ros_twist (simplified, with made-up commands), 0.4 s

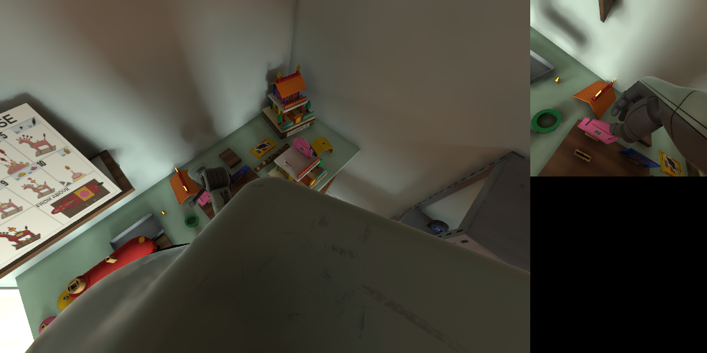R 446 -299 148, 5 -3 -100, 92 -39 6, 14, tips 19 40 148, 31 73 150, 8 73 150, -14 48 80. Base. Head -66 61. Camera 57 -59 909, 20 -44 -87, -91 -41 0

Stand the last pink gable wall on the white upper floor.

twist: {linear: {x: 0.001, y: 0.003, z: -0.005}, angular: {x: 0.00, y: 0.00, z: 0.00}}
gripper: {position: 0.014}
thumb: {thumb_x: 0.000, thumb_y: 0.000, thumb_z: 0.000}
index: {index_x: 0.000, index_y: 0.000, index_z: 0.000}
middle: {middle_x: 0.000, middle_y: 0.000, middle_z: 0.000}
ring: {ring_x: 0.000, ring_y: 0.000, ring_z: 0.000}
cmd_vel: {linear: {x: 0.000, y: 0.000}, angular: {z: 0.000}}
head: {pan: 0.00, tilt: 0.00}
